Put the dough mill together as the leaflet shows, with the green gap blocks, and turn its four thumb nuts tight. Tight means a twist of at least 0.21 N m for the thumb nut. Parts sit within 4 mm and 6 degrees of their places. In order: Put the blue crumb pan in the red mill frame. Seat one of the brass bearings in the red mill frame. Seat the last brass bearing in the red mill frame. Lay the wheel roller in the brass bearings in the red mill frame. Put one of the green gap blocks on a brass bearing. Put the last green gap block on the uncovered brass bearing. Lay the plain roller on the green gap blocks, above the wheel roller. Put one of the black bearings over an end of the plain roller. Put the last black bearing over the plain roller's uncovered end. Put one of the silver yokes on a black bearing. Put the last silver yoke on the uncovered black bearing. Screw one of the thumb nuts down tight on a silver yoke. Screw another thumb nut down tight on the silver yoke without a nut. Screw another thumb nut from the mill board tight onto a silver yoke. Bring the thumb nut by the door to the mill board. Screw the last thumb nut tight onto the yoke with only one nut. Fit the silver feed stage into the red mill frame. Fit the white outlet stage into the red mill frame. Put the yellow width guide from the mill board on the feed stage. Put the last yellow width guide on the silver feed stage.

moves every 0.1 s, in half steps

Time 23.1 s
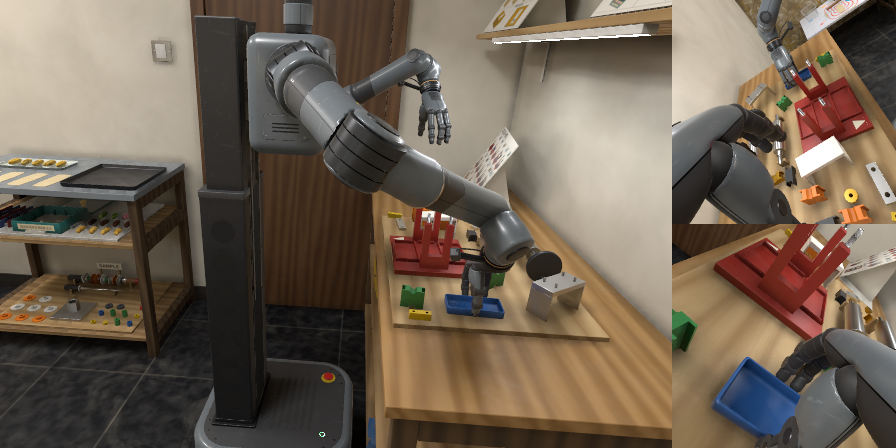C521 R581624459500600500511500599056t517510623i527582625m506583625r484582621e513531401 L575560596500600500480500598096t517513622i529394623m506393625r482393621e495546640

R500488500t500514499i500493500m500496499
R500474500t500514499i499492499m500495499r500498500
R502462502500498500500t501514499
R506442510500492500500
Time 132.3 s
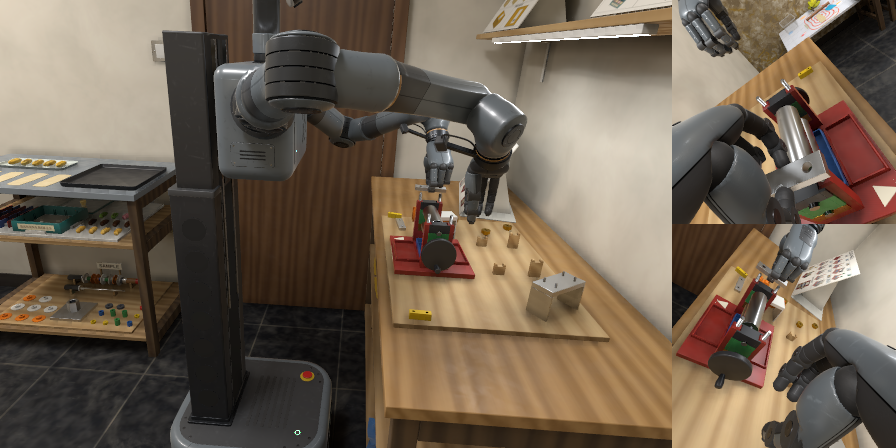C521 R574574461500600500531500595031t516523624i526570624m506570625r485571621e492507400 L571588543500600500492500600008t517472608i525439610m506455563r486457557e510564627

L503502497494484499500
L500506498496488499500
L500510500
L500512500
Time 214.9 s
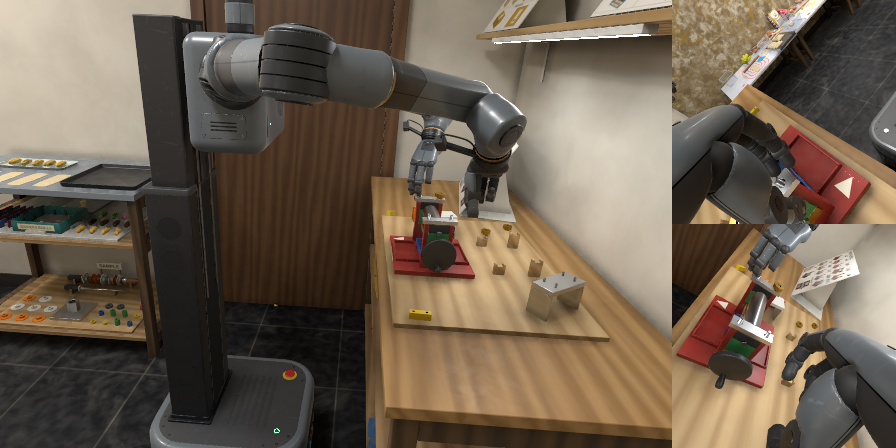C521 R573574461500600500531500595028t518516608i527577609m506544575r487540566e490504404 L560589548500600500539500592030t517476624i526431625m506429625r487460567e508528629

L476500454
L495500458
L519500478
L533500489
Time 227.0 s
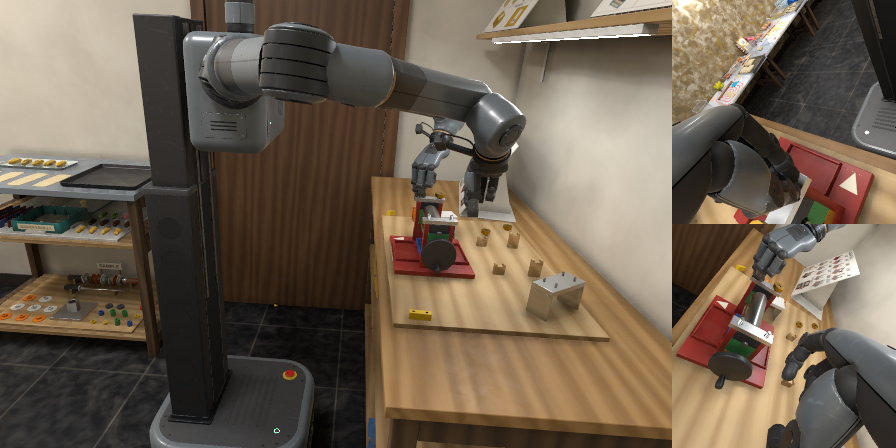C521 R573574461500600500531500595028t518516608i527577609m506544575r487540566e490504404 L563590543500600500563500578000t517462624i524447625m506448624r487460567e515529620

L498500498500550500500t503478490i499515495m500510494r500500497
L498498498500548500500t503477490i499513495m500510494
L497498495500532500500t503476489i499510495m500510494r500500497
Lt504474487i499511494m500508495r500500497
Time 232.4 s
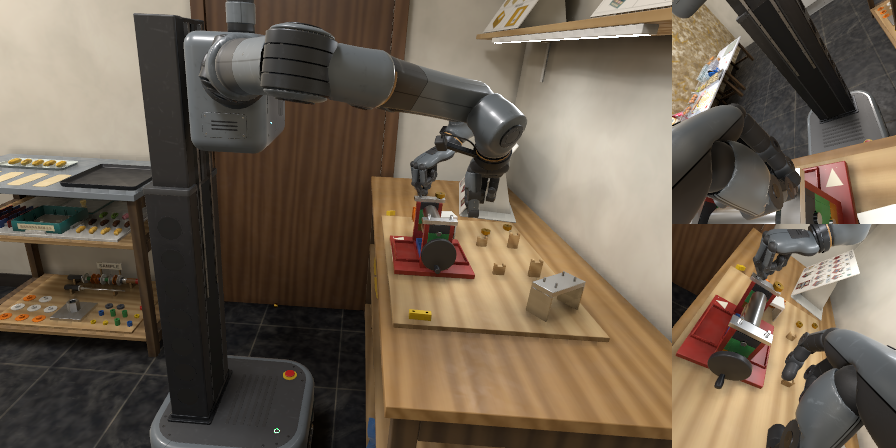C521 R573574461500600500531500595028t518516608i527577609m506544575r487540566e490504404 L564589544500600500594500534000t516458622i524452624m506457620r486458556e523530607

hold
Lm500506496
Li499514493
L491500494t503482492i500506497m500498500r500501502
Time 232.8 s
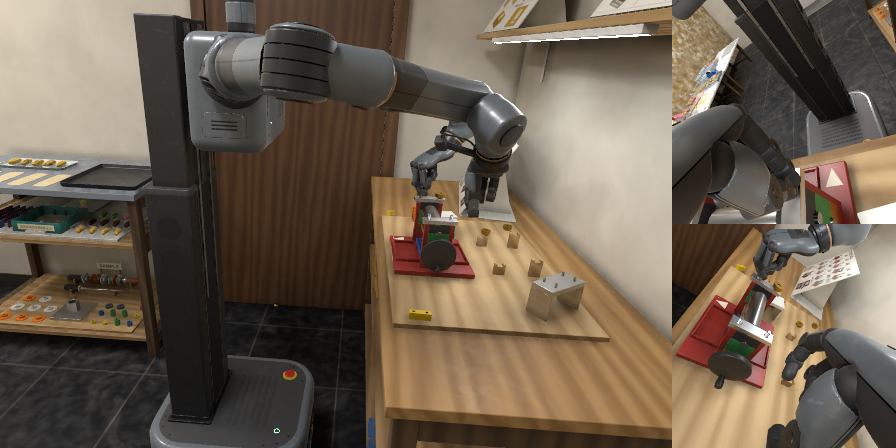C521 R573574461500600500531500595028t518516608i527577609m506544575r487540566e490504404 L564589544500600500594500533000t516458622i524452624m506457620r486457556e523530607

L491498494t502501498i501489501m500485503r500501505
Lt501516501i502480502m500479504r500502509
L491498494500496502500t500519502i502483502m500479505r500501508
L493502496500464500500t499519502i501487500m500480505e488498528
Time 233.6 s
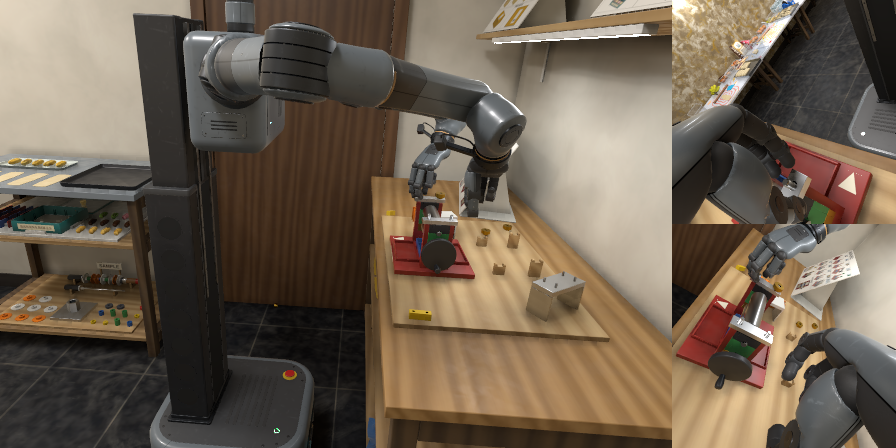C521 R573574461500600500531500595028t518516608i527577609m506544575r487540566e490504404 L563590543499600500558500582030t517476624i526431624m506430625r487459566e516530619

L498498500498480500500
hold
hold
Lt500496500i500502500m500503500
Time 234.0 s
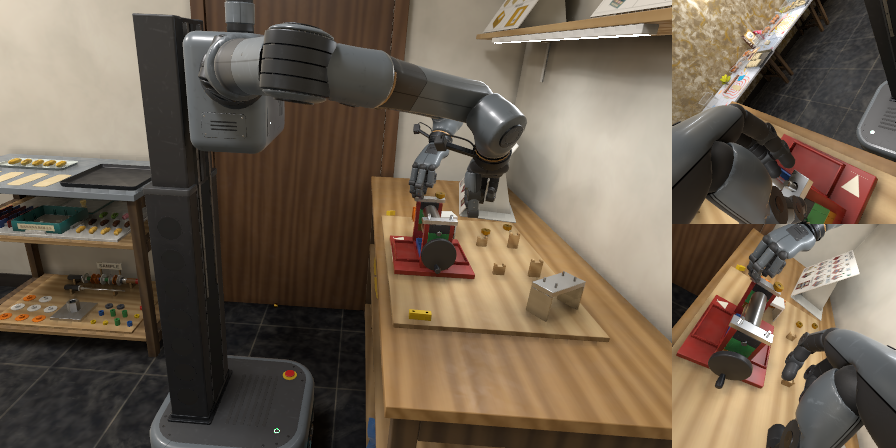C521 R573574461500600500531500595028t518516608i527577609m506544575r487540566e490504404 L563590543500600500555500584029t517476624i526431624m506430625r487459566e514530621

Lt500493500i500504500m500506500
hold
Lt500495500i500504501m500506500
Lt500495500i500504500m500506500
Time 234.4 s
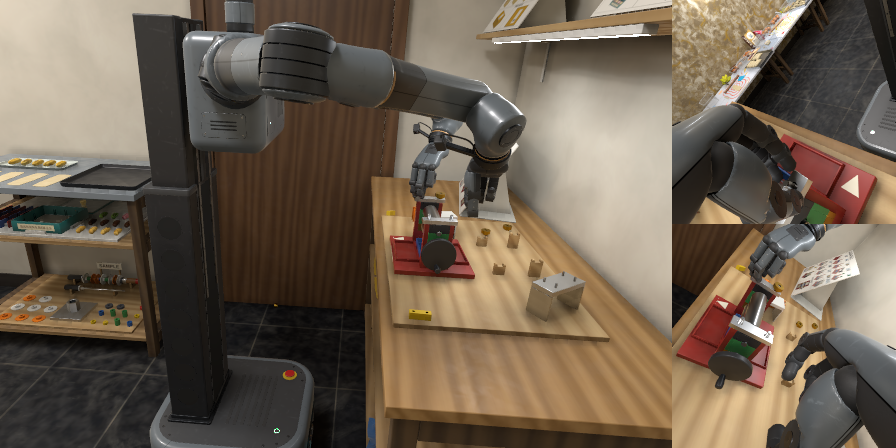C521 R573574461500600500531500595028t518516608i527577609m506544575r487540566e490504404 L563589543500600500555500584016t517469624i525435625m506437625r487459566e514530621

Lt500496500i500505500m500506500
Lt500495500i499506500m500506500
Lt500495500i500505500m500506500
Lt500495500i499506500m500506500
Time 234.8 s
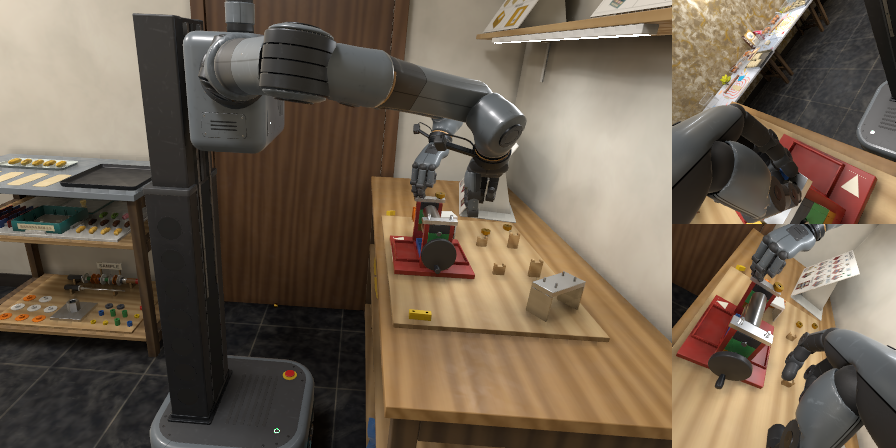C521 R573574461500600500531500595028t518516608i527577609m506544575r487540566e490504404 L563589543500600500555500584004t517464624i525442625m506445625r487459566e514530621

Lt500495500i499506500m500505500
L500500500500502500500t500500499i499506500
L500500500500520500500t500493498i500503499m500504498
L500500498500540500500t502481493i499507496m500509495r500500498
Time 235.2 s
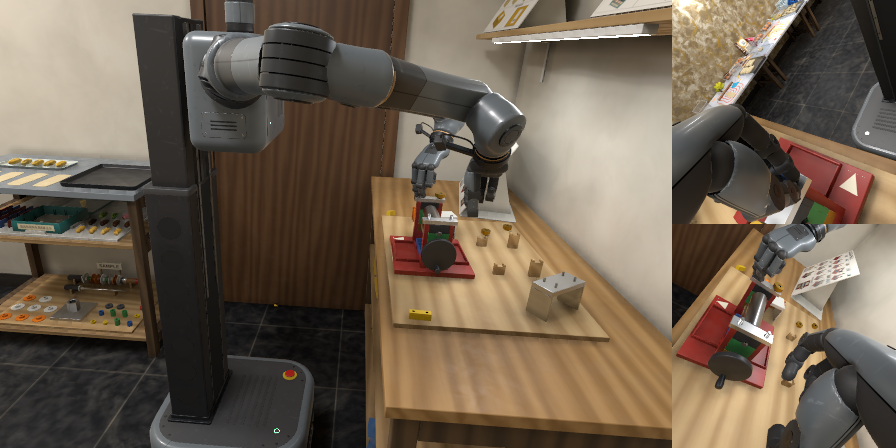C521 R573574461500600500531500595028t518516608i527577609m506544575r487540566e490504404 L563590543500600499563500578000t517462624i524447625m506448625r487459566e515530620

L500500498500550500500t504471486i499512493m500513491r500500497
L498500498500550500500t504469484i499513493m500513491e527494463
L497498495500532500500m500510494r500500497
Lt504474487m500504498r500500497
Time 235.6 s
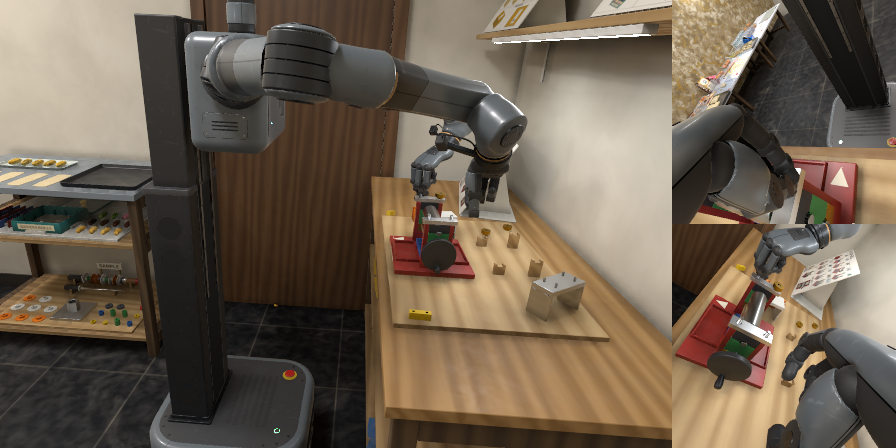C521 R574574462500600500531500595028t518516608i527577609m506544575r487540566e490504404 L564590544500600500582500558000t517456622i524450622m506458619r487459563e520529613

hold
R497498497 L492496490m500504498r500500497
L492498490500504500500
L492498490500516500500t504473486i499512495r500499497
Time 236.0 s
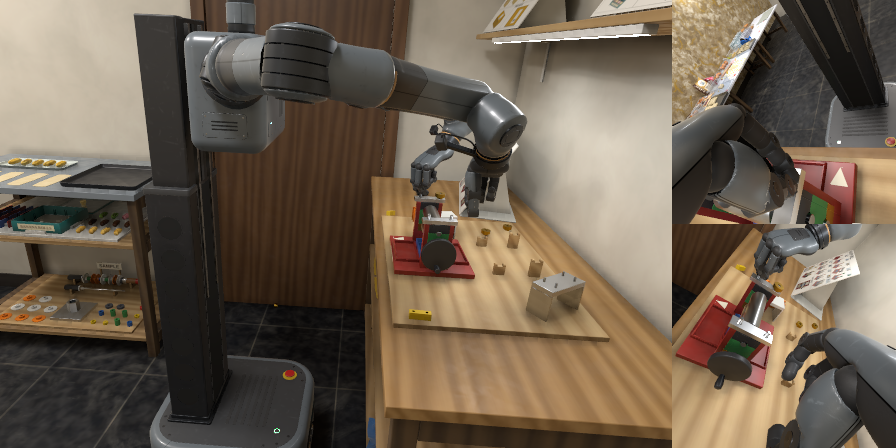C521 R574574461500600500531500595028t518516608i527577609m506544575r487540566e490504404 L564590544500600500583500556000t517456622i524450622m506459619r487459559e520529613

L492498492500530500500
L492498492500536500500r500499498
L492498492500536500500m500504498r500499499
L492498492500524500500r500499499
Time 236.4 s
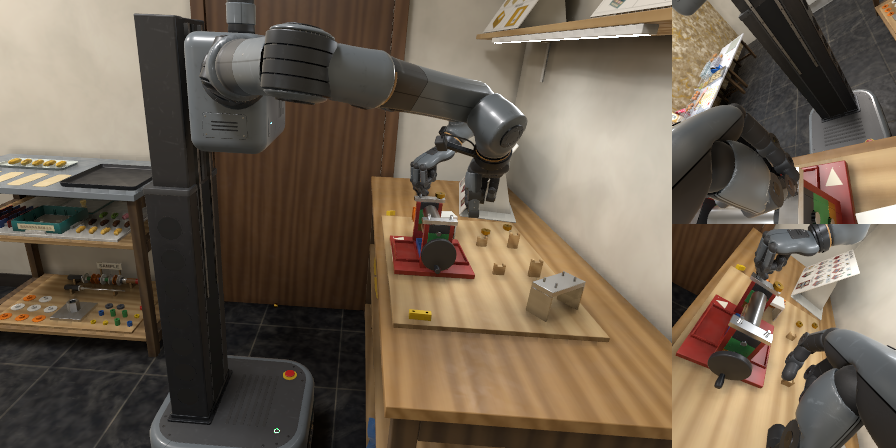C521 R574574461500600500531500595028t518516608i527577609m506544575r487540566e490504404 L564590544500600500594500534000t517457622i524449623m506459619r487458557e523529608

Li499513494
Lt504472486
hold
R498500500 Lt504473486
Lt502483492i500506497m500496501r500501502
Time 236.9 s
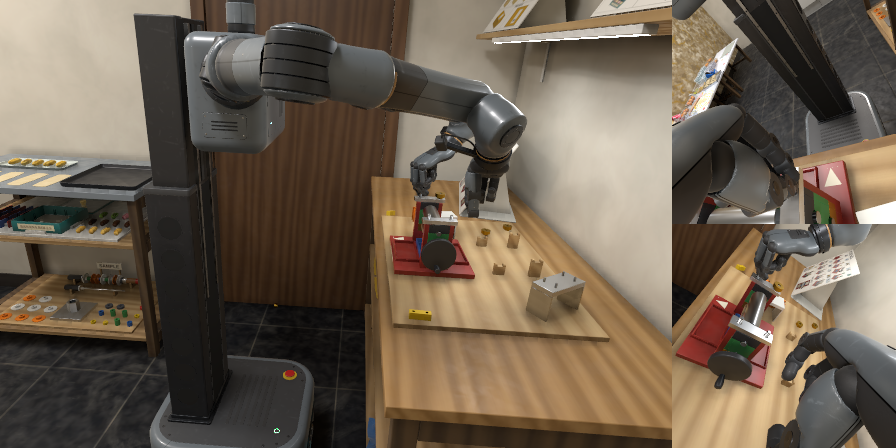C521 R574574461500600500531500595028t518516608i527577609m506544575r487540566e490504404 L564590544500600500594500533000t517457622i524449623m506460619r486457557e523529607

L492496492t501503499i501492501m500485504r500502506
R497498497 Lt500518501i501488501m500473506r500501506
L491498494500496502500t498521501i502483501m500476505r500501506
L492502498500470500500t498520501i501485501m500480504r500501505
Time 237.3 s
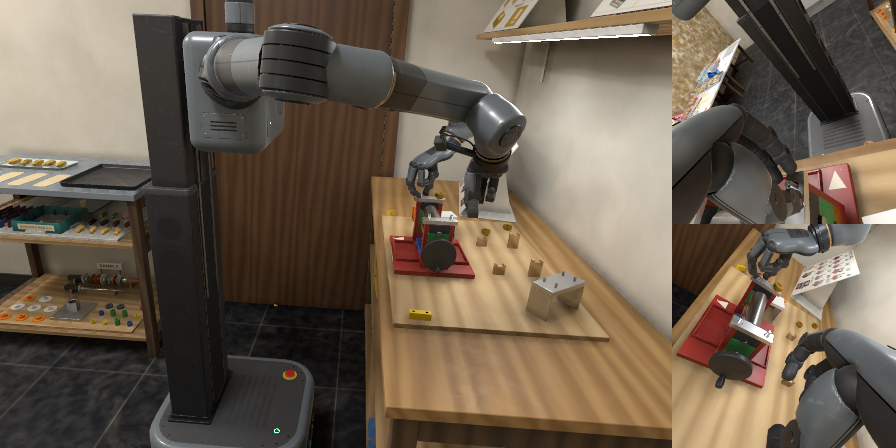C521 R573574461500600500531500595028t518516608i527577609m506544575r487540566e490504404 L563589543500600500593500536021t517473623i525435624m506436624r487459564e523529607

L500502502500440500500t499508501i501492501m500491501e478500544
L501502504500426500500t500501500i500498500m500496500r500500502
L502500502500424500500m500499500
R500498502 L500498502500424502500t500498500
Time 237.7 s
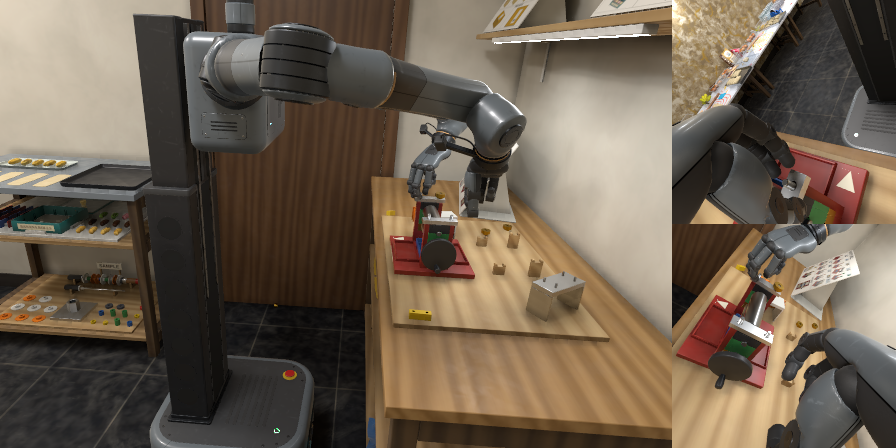C521 R573574461500600500531500595028t518516608i527577609m506544575r487540566e490505404 L563590543500600501562499578030t517477623i526431624m506430624r487460567e517530617

R498500500 L500498498498430502500t500499500
L502498484498456500500
L504496472
R502500498 L513498470500496500500
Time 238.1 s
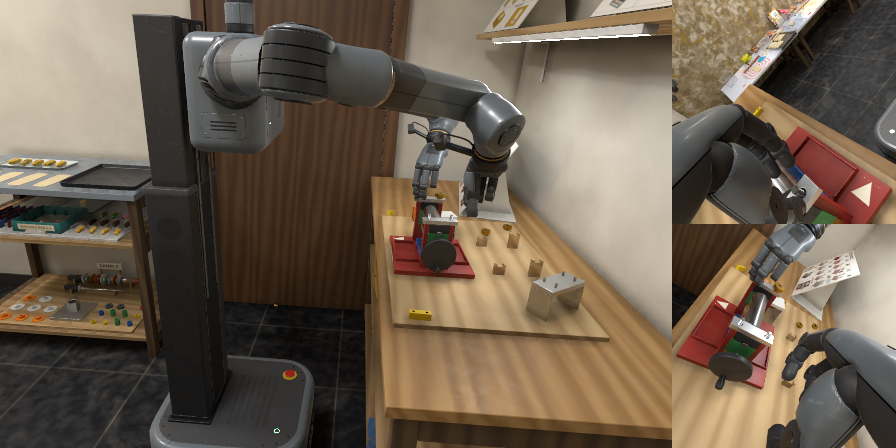C521 R573574461500600500531500595028t518516608i527577609m506544575r487540566e490505404 L564589540500600500539500592029t517476623i526431624m506431624r487460567e513530623

L522500483
L527500516e508492494
L524498548
L504498546
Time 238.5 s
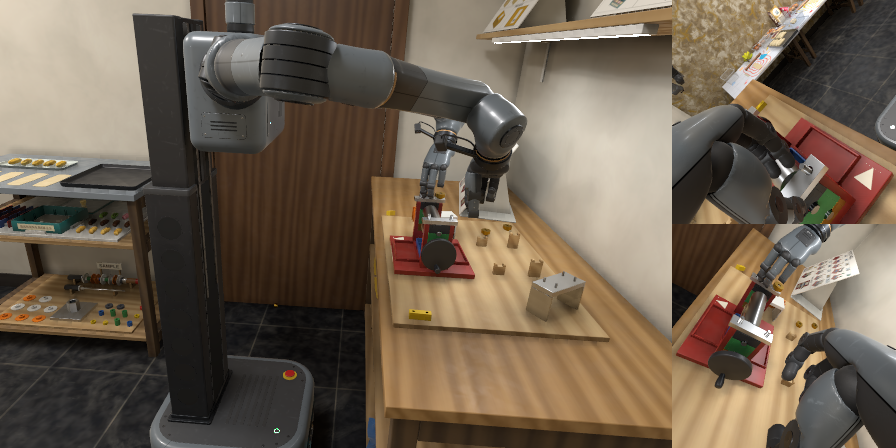C521 R573574461500600500531500595028t518516608i527577609m506544575r487540566e490504404 L569589544500600500539500592029t517476623i526431624m506431624r487460567e514529621

L480500524
L469500511
L468500513
L470500514i500502500
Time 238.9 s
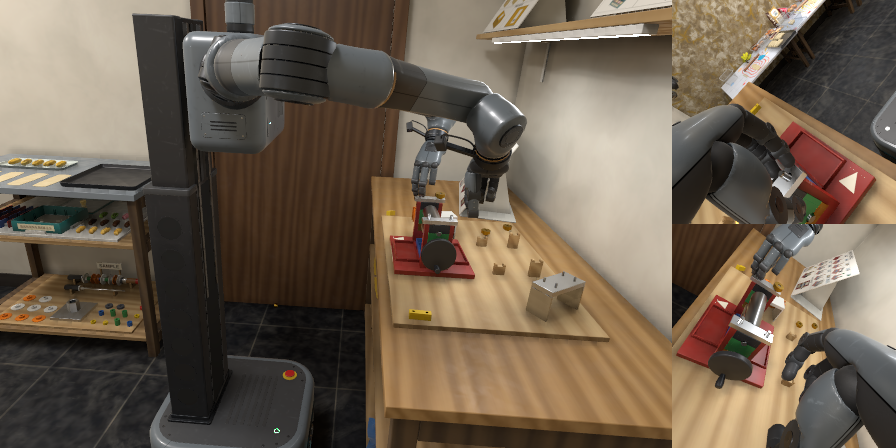C521 R573574461500600500531500595028t518516608i527577609m506544575r487540566e490504404 L563589547500600500539500592030t517476623i526430624m506429624r487460567e510528626

L469502509
L469502483m500502500
L476500454
L497500458
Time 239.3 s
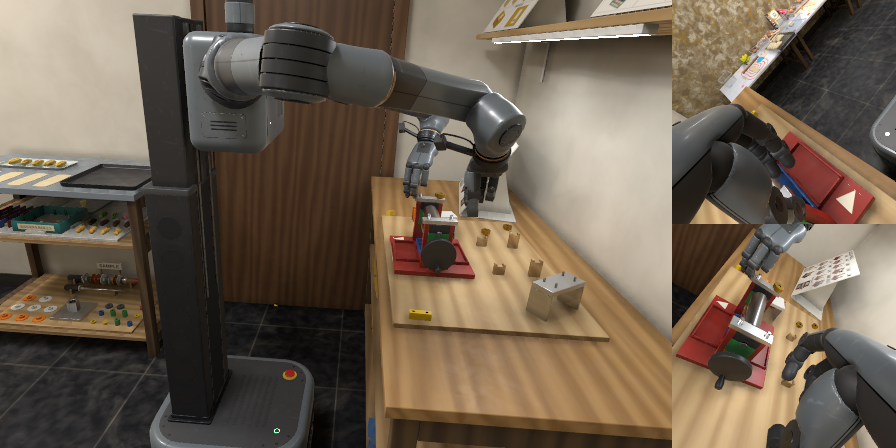C521 R573574461500600500531500595028t518516608i527577609m506544575r487540566e490504404 L557589542500600500539500592029t517476623i526431625m506430625r487460567e509529627

L521500480
L530500505
L527502518
L515500516
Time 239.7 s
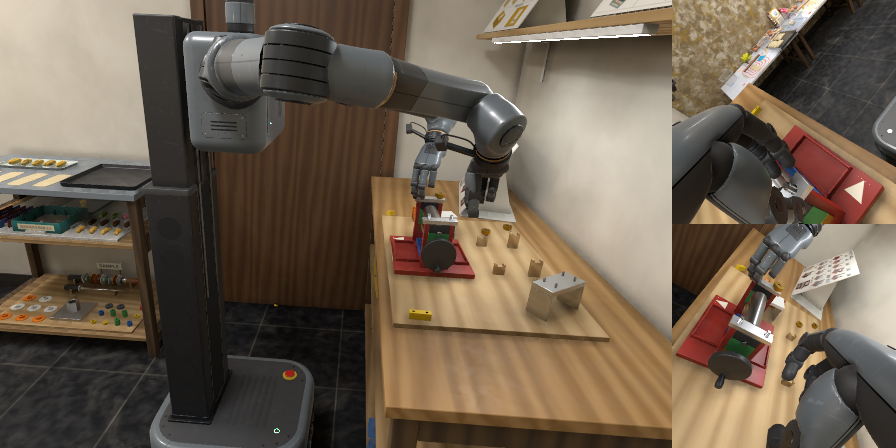C521 R573574461500600500531500595028t518516608i527577609m506544575r487540566e490504404 L563590543500600500539500592029t517476623i526431625m506430625r487460567e511530624

hold
hold
hold
Lt500498500i500502500m500503500
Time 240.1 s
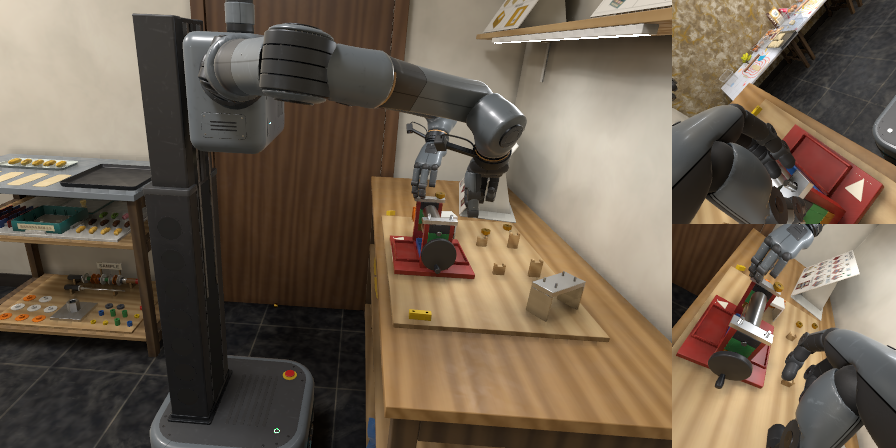C521 R573574461500600500531500595028t518516608i527577609m506544575r487540566e490504404 L563589543500600500539500592029t517476623i526431625m506431625r487460567e511530624

Lt500495500i500505500m500505500
Lm500505500
L500500500t500496500i500505500m500505500
Lt500496500i500505500m500505500
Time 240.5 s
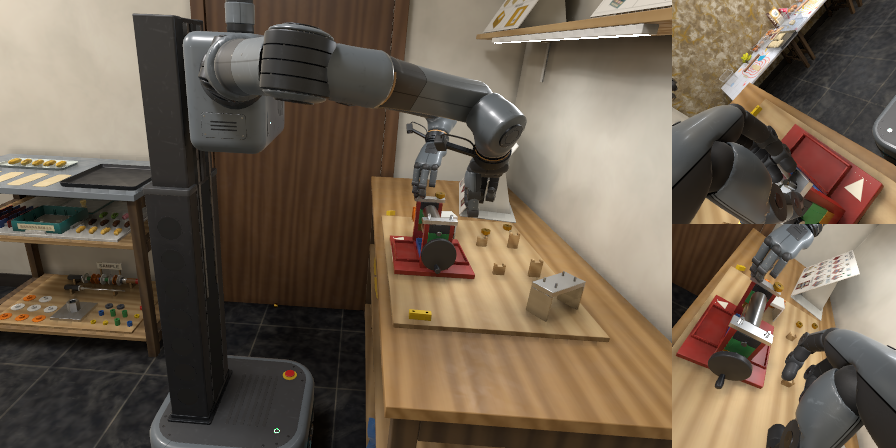C521 R573574461500600500531500595028t518516608i527577609m506544575r487540566e490504404 L563589543500600500539500592018t517471623i525437625m506437625r487460567e511530624

Lt500496500i500505500m500505500
Lt500496500i500505500m500505500
Lt500496500i500505500m500505500
Lt500496500i500505500m500505500
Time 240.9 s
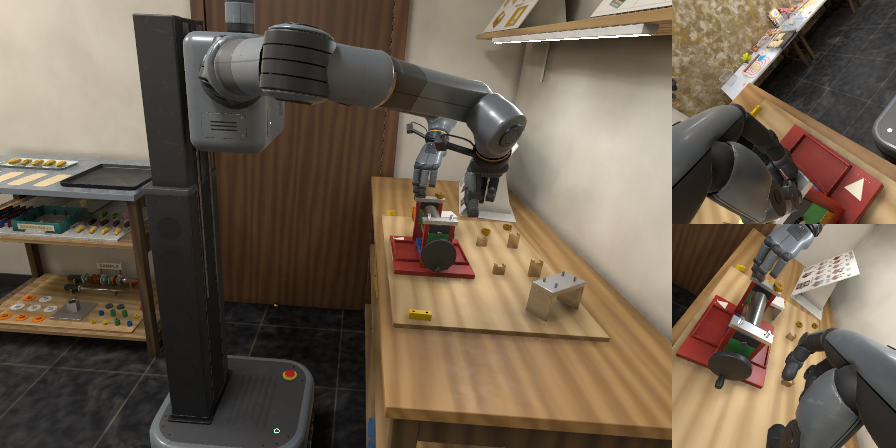C521 R573574461500600500531500595028t518516608i527577609m506544575r487540566e490504404 L563589543500600500539500592007t517466623i524443625m506443625r487460567e511530624

Lt500496500i499505500m500506500
Lt500496500i499505500m500505500
Lt500496500
L500500500500504500500t500495500i500501499
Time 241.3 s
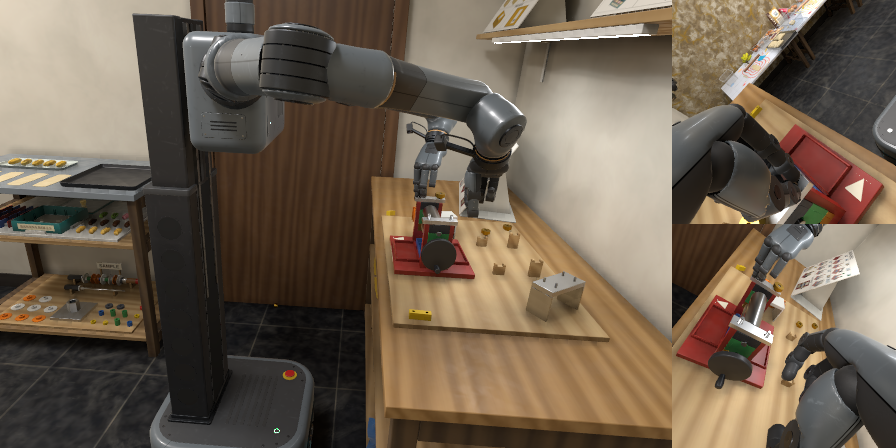C521 R573574461500600500531500595028t518516608i527577609m506544575r487540566e490504404 L563589543500600500539500592000t517463624i524446625m506448625r487460567e511530624

L500500500500524500500t501491497i500506497m500505497r500500499e516498483
L500500500500544500500t502482492i499511495m500510494r500500497
L500500498500554500500t503479490i499513495m500511493
L500500498500556500500t503479490m500511494r500500497
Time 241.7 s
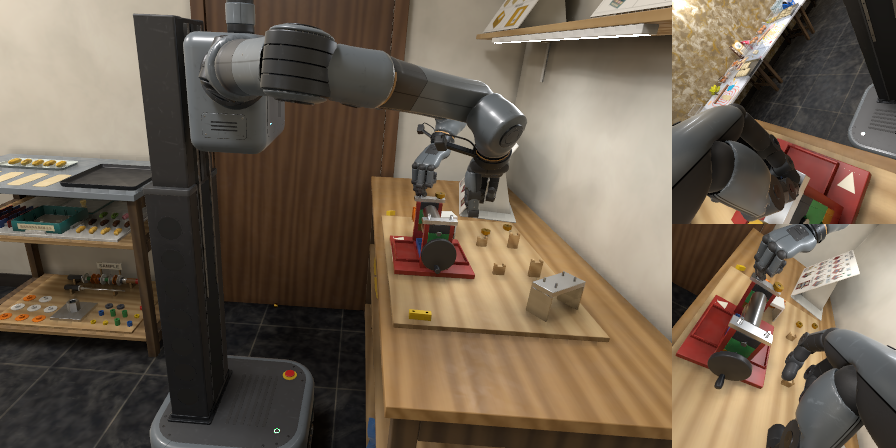C521 R574574461500600500531500595028t518516608i527577609m506544575r487540566e490505404 L563590544500600500566500575000t517459622i524451623m506455621r487460564e516530619

L497498495500558500500t503478489i499510495m500508495r500500497
L495498493500558500500t504476488i499512494m500504498r500500497e531494454
L495498493500556500500t504475487i499513494m500504498r500500497
L494498492500552500500t504474487i499514494m500504498r500500497
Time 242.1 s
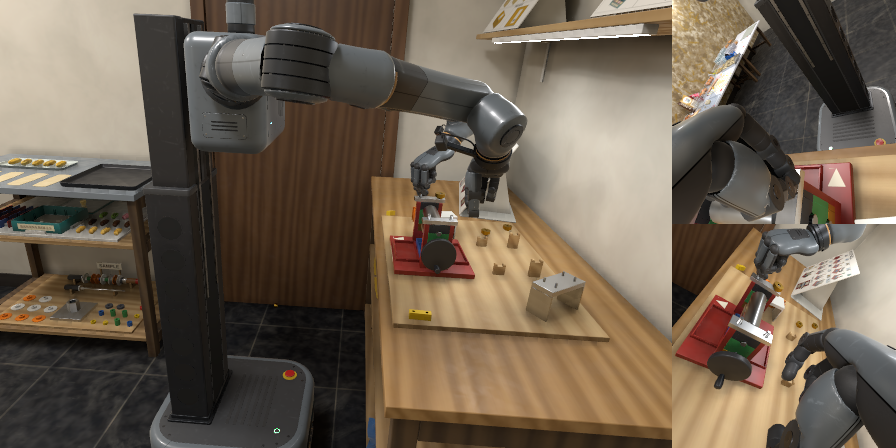C521 R574574461500600500531500595028t518516608i527577609m506544575r487540566e490504404 L564590544500600500591500542000t517457622i524452623m506459619r487460560e522529610

L494498492500534500500
L494498492500514500500m500504498r500499498
Lt504474487i499514493r500499498
Li499515493
Lr500499499
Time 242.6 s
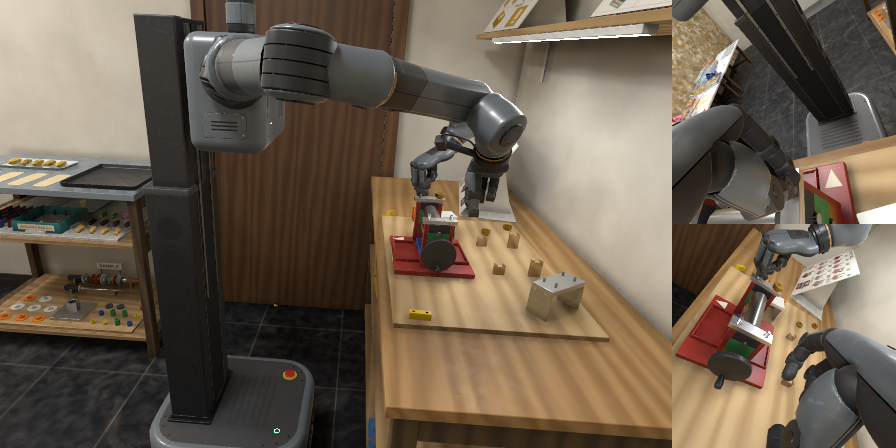C521 R574574461500600500531500595028t518516608i527577609m506544575r487540566e490504404 L564590544500600500595500533000t517458622i524450624m506460619r487458557e524529606

Lt502484493i499507497m500496501r500500502
L494496492t500503500i501491501m500485504r500501505
Lt500516502i502483501m500473506r500503507
L493498494500494500500t499519502m500476506r500502507
L494502499500464500500t499518501i501485499m500480504r500500505
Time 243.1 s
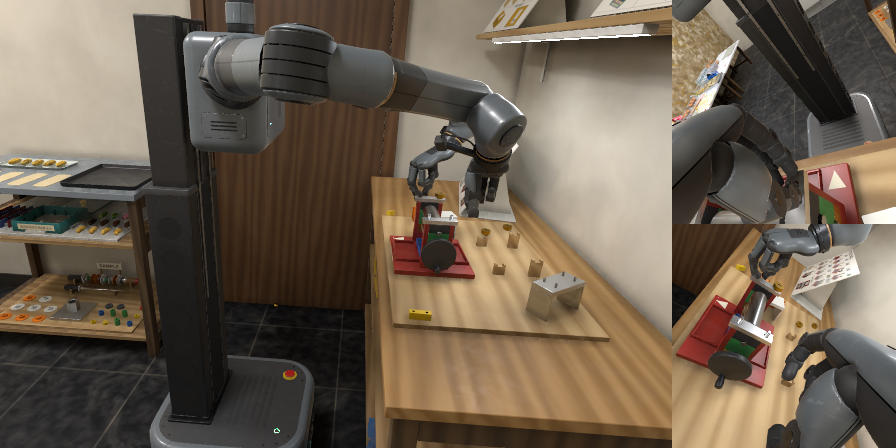C521 R573574461500600500531500595028t518516608i527577609m506544575r487540566e490504404 L563589543499600500594500534016t517470623i525437625m506438624r487461564e523529607

L500502502500430500500t499508500i501493499m500491500
L501502504500412500500t500501500i500497500m500496500e460498567
L501500504500414500500
L500498502498446500500
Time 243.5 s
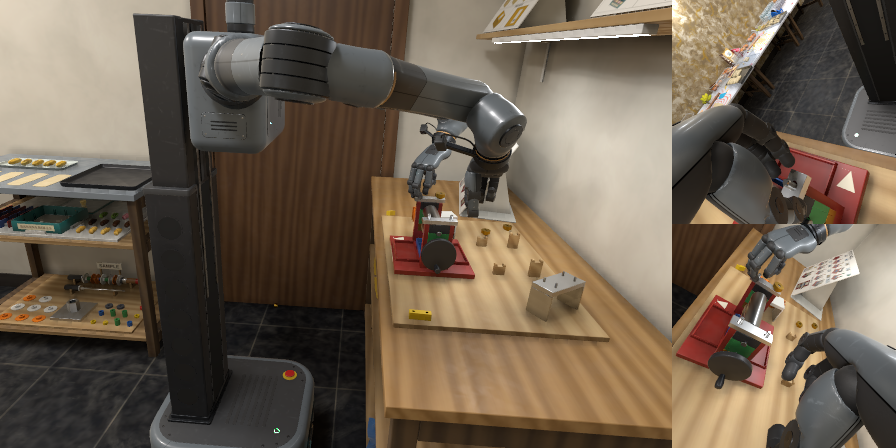C521 R573574461500600500531500595028t518516608i527577609m506544575r487540566e490504404 L563590543500600501562499579030t517477624i526430625m506430624r487460567e516529619

L498498498498480500500
hold
hold
Lt500496500i500504500m500502500
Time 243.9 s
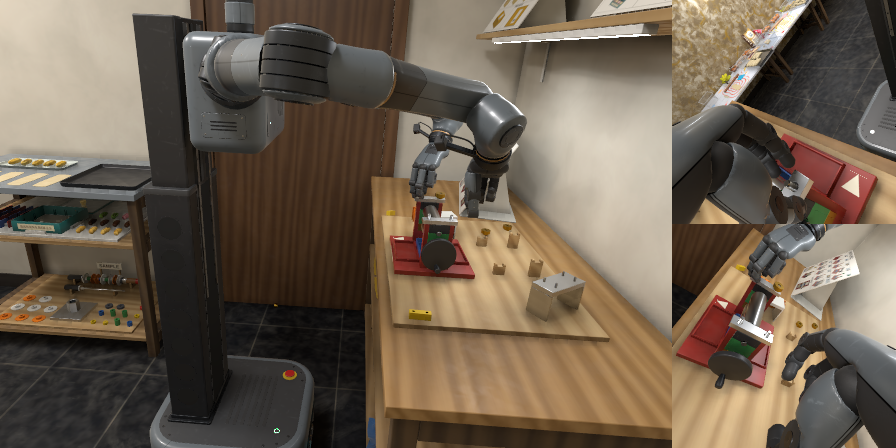C521 R573574461500600500531500595028t518516608i527577609m506544575r487540566e490504404 L563589543500600500555500584029t517476624i526430625m506430624r487460567e514529621

Lt500494500i499506500m500505500
Lt500494500i499506500
Lt500495500i499506500m500505500
Lt500496500i499506500m500505500
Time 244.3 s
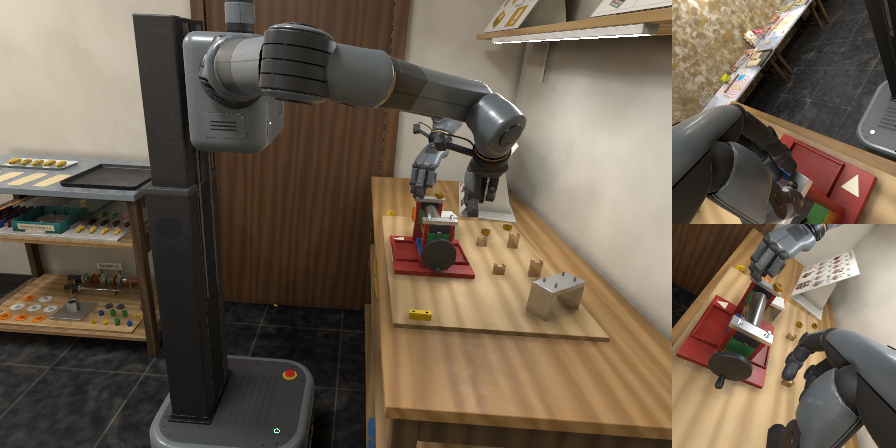C521 R573574461500600500531500595028t518516608i527577609m506544575r487540566e490504404 L563589543500600500555500584017t517470624i525437625m506435624r487460567e514529621

Lt500496500i499506500m500505500
Lt500496500i499507500m500505500
Lt500495500i499507499m500505500
Lt500495500i499506499m500505500
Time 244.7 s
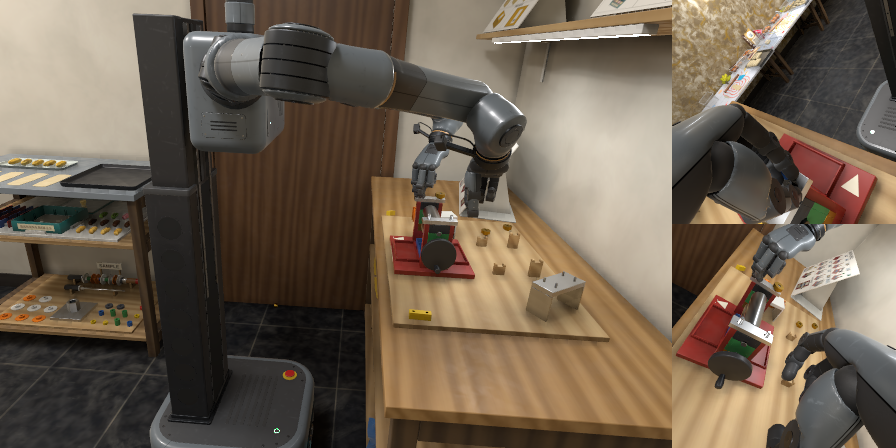C521 R573574461500600500531500595028t518516608i527577609m506544575r487540566e490504404 L563589543500600500555500584005t517465624i524445625m506441625r487460567e514529621

Lt500495500m500505500
L500500500500504500500t500500499i500501500m500505500
L500500500500522500500t500498499i500501500m500500499
L500500500500540500500t501487495i499507497m500504497r500500499
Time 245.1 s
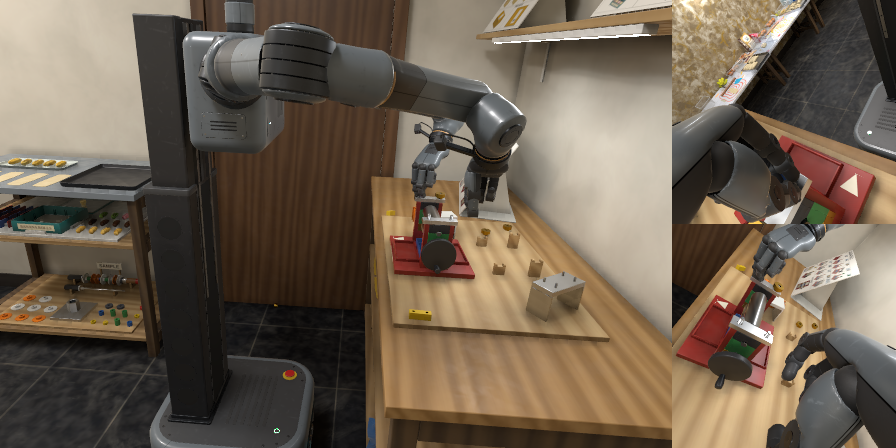C521 R573574461500600500531500595028t518516608i527577609m506544575r487540566e490504404 L563589543500600500560500580001t517463624i524446625m506446625r487460567e515530620

L500500498500550500500t503476491i499513495m500508495r500500497
L500500498500548500500t503476490i499512495m500509495
L499498496500530500500t503475489i499510495m500510495r500500497
Lt503473487i499510495m500511494r500500497
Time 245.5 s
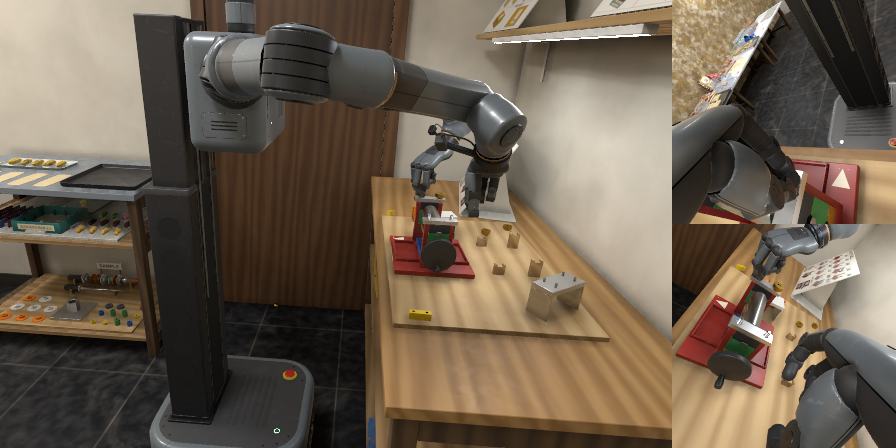C521 R574574461500600500531500595028t518516608i527577609m506544575r487540566e490504404 L564590544500600500581500558000t517458622i524453623m506449622r487460564e520530613

L495498495500502500500t504473486i499510495r500500497
Lt505473486i499511495r500500497
L494498492500504500500m500505497r500500497
L494498492500516500500i499512494
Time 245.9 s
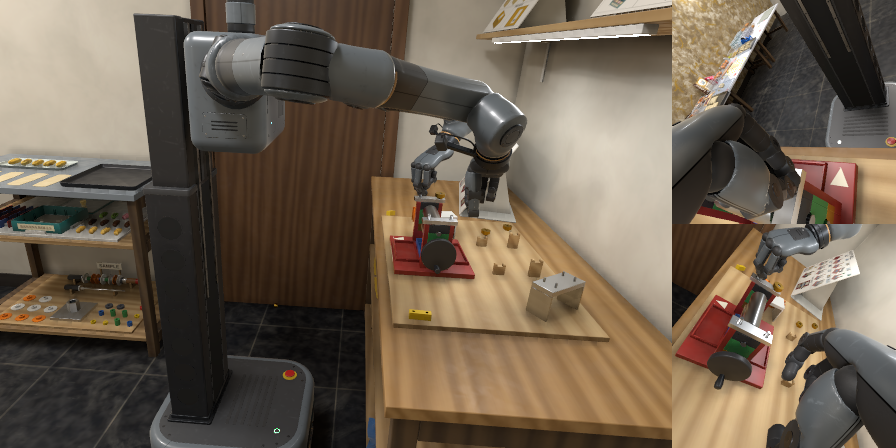C521 R574574461500600500531500595028t518516608i527577609m506544575r487540566e490504404 L564590544500600500582500557000t516457622i523453623m506454620r487460560e520530612

L492498492500530500500r500499498e515492479
L492498492500536500500t505473486r500499498
L492500492500536500500i499512494
L492500492500524502500r500499499
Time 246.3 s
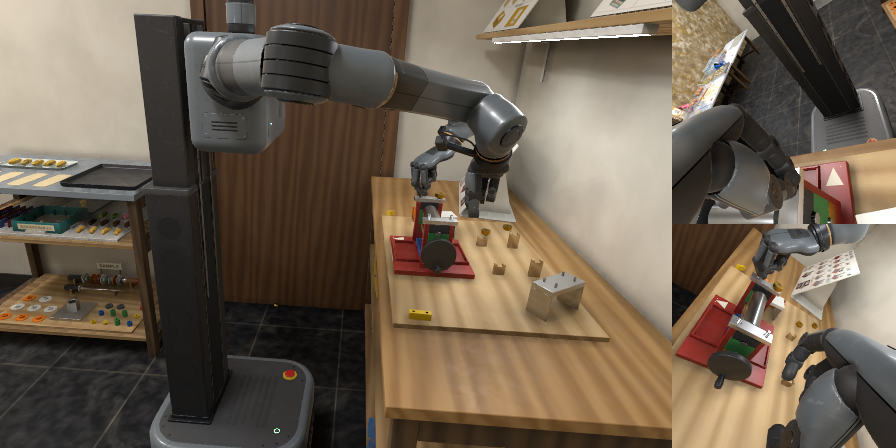C521 R574574461500600500531500595028t518516608i527577609m506544575r487540566e490505404 L564590544500600500593500536000t516457622i524452623m506455619r487459557e523529608

hold
Lr500498499
hold
Lt505473487m500504498
L492498492t504483493i500506497m500498501r500501502
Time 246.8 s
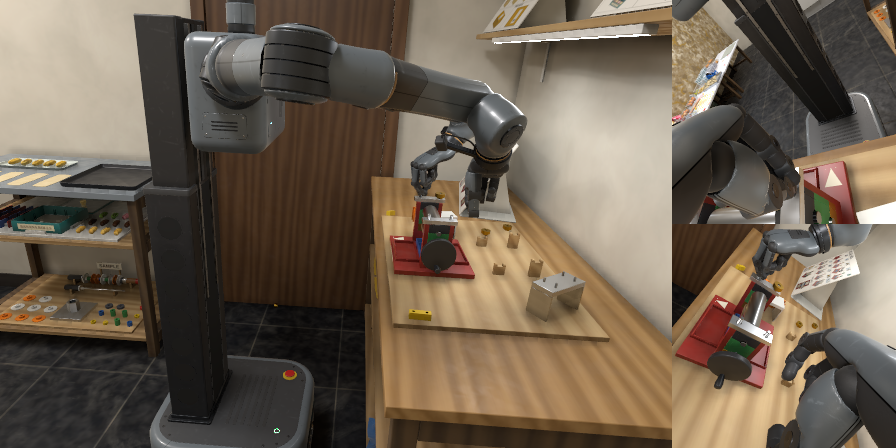C521 R574574461500600500531500595028t518516608i527577609m506544575r487540566e490505404 L564589544500600500595500533000t516457622i524451624m506455620r486457556e524529606

Lt502504499i501491500m500487503r500503506
Lt501518502i502484501m500482504r500501506
L489498493500494500500t500520502m500476505r500502507
L493502496500464500500t499517501i501485501m500476506r500501506
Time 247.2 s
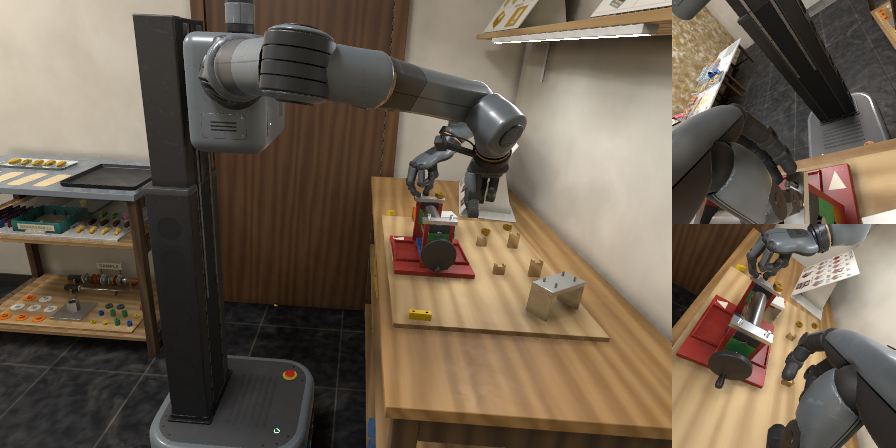C521 R573574461500600500531500595028t518516608i527577609m506544575r487540566e490505404 L563589543500600500593500537021t517473624i525436624m506435624r487460564e524529607

L500502502500430500500t500507500m500490502
L501502504500414500500t500501500m500498500
L501498504500416500500e457494566
L500498502498446500500
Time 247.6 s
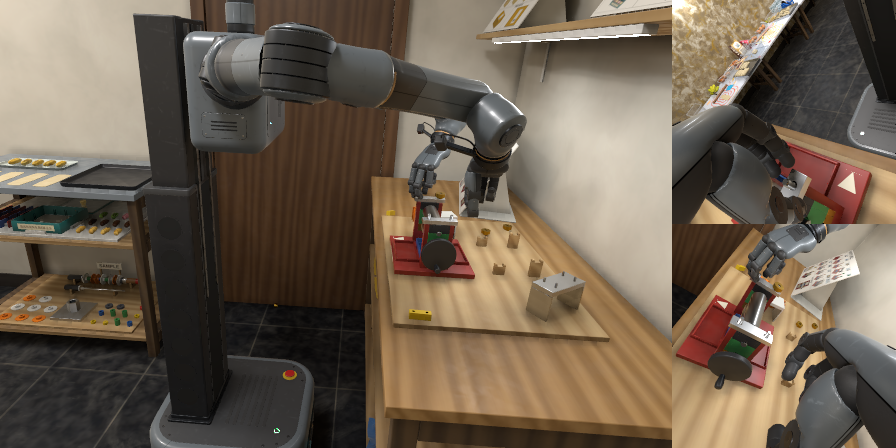C521 R573574461500600500531500595028t518516608i527577609m506544575r487540566e490504404 L563589544500600501558499581030t517476624i526430624m506430624r487460567e516530619

L498498498498478500500
hold
L502500500
hold
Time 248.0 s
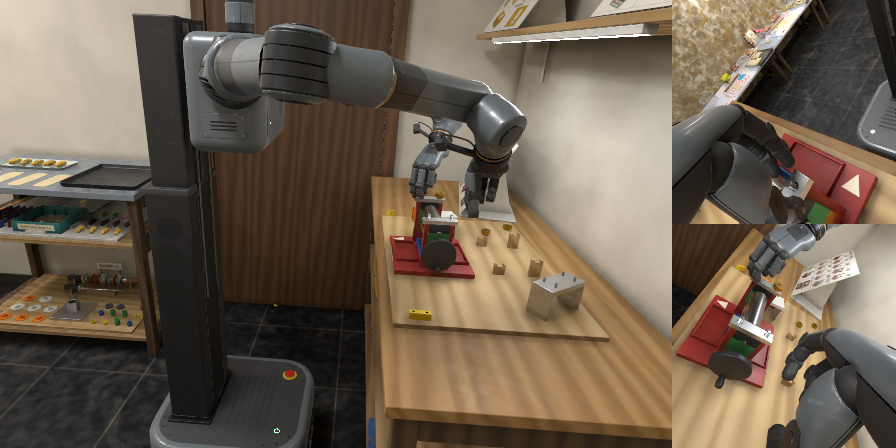C521 R573574461500600500531500595028t518516608i527577609m506544575r487540566e490504404 L563589543500600500554500584030t517476624i526430624m506430624r487460567e514529621

L500500502
hold
L498500500
hold
